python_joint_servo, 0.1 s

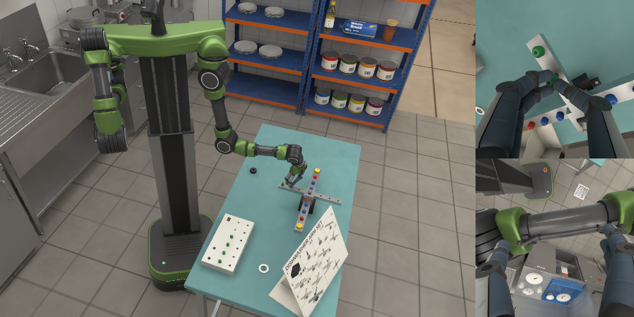R joints -4 81 128 -3 111 2, 253 -201 1659, 0 0 -100, 100 0 0, 126, tips 0 -75 146, 12 74 147, -12 74 147. L joints 64 4 95 -22 -79 -133, 243 612 992, 4 -18 -98, -35 92 -18, 0, tips 0 6 142, 12 -11 146, -12 -8 146. Torso joints 844. Base. Camera 1565 55 2451, -72 14 -68, 16 99 3
right.servo_j([-0.076, 1.416, 2.240, -0.052, 1.930, 0.040])
right.gripper.move(0.126)
right.move_thumb(0.000, -0.075, 0.146)
right.move_index(0.012, 0.074, 0.147)
right.move_middle(-0.012, 0.074, 0.147)
left.servo_j([1.123, 0.062, 1.652, -0.386, -1.370, -2.325])
left.gripper.move(0.000)
left.move_thumb(0.000, 0.006, 0.142)
left.move_index(0.012, -0.011, 0.146)
left.move_middle(-0.012, -0.008, 0.146)
torso.move(0.844)
base.move(0.000, 0.000, 0.000)

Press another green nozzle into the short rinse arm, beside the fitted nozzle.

left.servo_j([1.123, 0.064, 1.650, -0.387, -1.372, -2.326])
left.move_thumb(0.000, 0.000, 0.139)
left.move_index(0.012, -0.001, 0.142)
left.move_middle(-0.012, -0.001, 0.142)
